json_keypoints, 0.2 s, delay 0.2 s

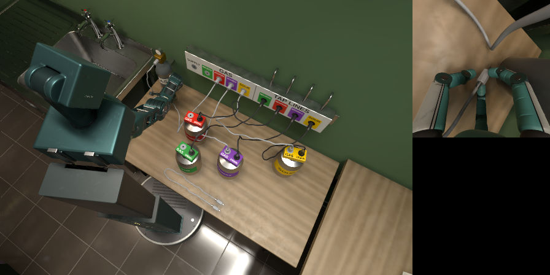R 566 12 20, 34 25 -90, 87 -44 21, 27, tips 0 -21 152, 21 12 153, -18 10 152. Base. Camera -230 -349 1293, 40 7 -91, 11 -99 -2
{"arm": {"points": [525.0, -17.7, 128.4, 545.9, 22.7, 14.8, 586.9, 2.2, 24.8], "thumb": [0.0, -20.5, 151.9], "index": [20.7, 11.9, 152.9], "middle": [-18.1, 10.4, 152.5]}, "base": [0.0, 0.0, 0.000]}

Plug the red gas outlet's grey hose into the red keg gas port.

{"arm": {"points": [511.9, -26.0, 113.6, 549.3, 24.8, 9.3, 585.8, 4.5, 21.6], "thumb": [0.0, -14.5, 152.4], "index": [20.7, 12.4, 152.3], "middle": [-17.9, 9.9, 152.0]}, "base": [-0.1, 0.0, 0.000]}
